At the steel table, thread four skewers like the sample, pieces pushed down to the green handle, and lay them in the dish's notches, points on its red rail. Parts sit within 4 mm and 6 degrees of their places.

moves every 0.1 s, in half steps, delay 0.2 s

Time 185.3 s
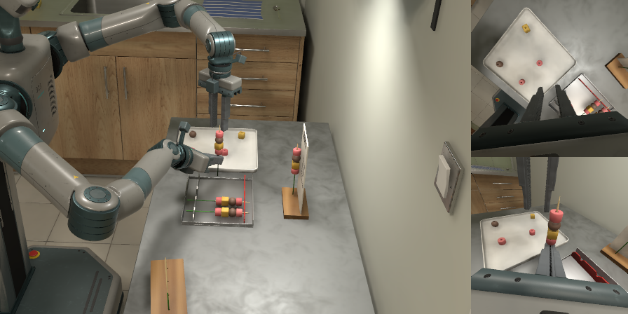C531 R497731640556546569578501437001e428690515 L496711654500600500578500438032e456642730

R491464478472528559500 L428568588e474534596
R490476467472528559500 L429566585
R487488457472528559500 L431564582
R485502449472528559500 L444552566
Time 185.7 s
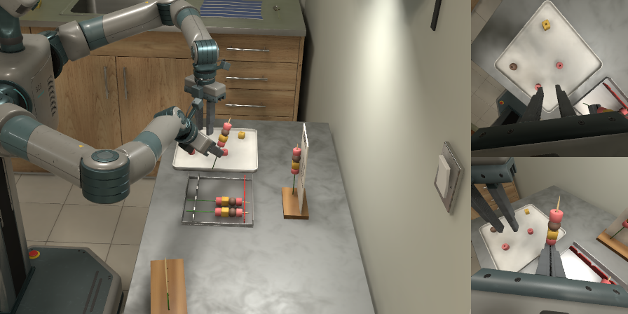C531 R497724638547570553565513425001e435671521 L483724671500600500578500438032e452646747

R484510441473528561500 L457538548
R483514435473528561500 L473522527
R482516433473528561500
R481516436472528559500 L496502504
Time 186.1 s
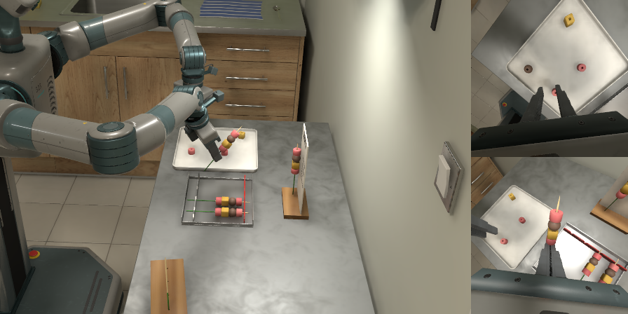C531 R495724631530588536548519414001e440658529 L475732680500600499578499438032e447652760

R482518437472528559500
R482524446472528559500
R482530455473528558500
R481538467473528558500e546522587
